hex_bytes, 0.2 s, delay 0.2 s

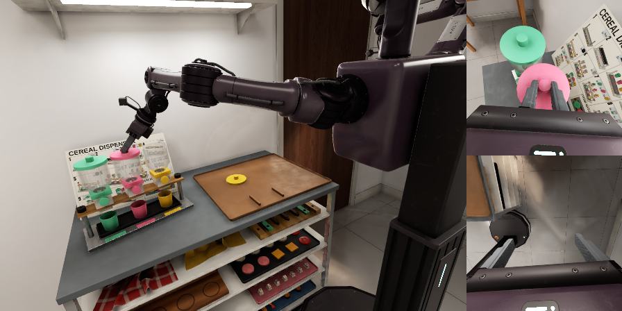R 699 146 1158, -1 100 0, 86 0 52, 110. L -409 249 797, -67 74 -8, -13 -1 99, 22. Base. Camera 1355, -3 36 93, 100 8 0

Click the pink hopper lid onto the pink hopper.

8008008008008008000008197FC7E1800800800FF9800800800
